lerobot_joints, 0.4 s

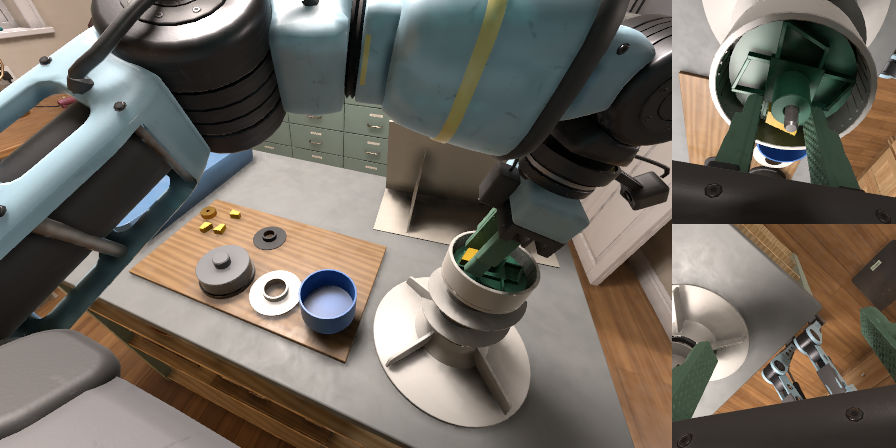R joints 155 61 -95 106 -66 110 -97, 438 -332 308, 0 0 -100, -57 -82 0, 110. L joints 145 -5 -102 72 115 -98 -16, 485 -46 217, -1 22 -98, -100 -2 0, 33. Torso joints 365. Base. Head 23 42. Camera 206 32 473, 69 28 -67, 38 -92 0
{"right_j1.pos": 154.6, "right_j2.pos": 60.6, "right_j3.pos": -94.6, "right_j4.pos": 105.6, "right_j5.pos": -66.1, "right_j6.pos": 109.7, "right_j7.pos": -96.6, "right_grip.pos": 100, "left_j1.pos": 145.4, "left_j2.pos": -4.7, "left_j3.pos": -101.9, "left_j4.pos": 72.3, "left_j5.pos": 115.1, "left_j6.pos": -97.5, "left_j7.pos": -15.9, "left_grip.pos": 30, "t1.pos": 365.1, "forward.pos": 0.0, "left.pos": 0.0, "turn_left.pos": 0.0, "pan.pos": 22.5, "tilt.pos": 42.0}

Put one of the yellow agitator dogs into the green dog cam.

{"right_j1.pos": 154.6, "right_j2.pos": 60.6, "right_j3.pos": -94.6, "right_j4.pos": 105.7, "right_j5.pos": -66.1, "right_j6.pos": 109.7, "right_j7.pos": -96.6, "right_grip.pos": 100, "left_j1.pos": 146.1, "left_j2.pos": -4.5, "left_j3.pos": -101.2, "left_j4.pos": 71.7, "left_j5.pos": 115.4, "left_j6.pos": -98.6, "left_j7.pos": -16.4, "left_grip.pos": 35, "t1.pos": 365.1, "forward.pos": -0.1, "left.pos": 0.1, "turn_left.pos": 0.0, "pan.pos": 22.5, "tilt.pos": 42.0}
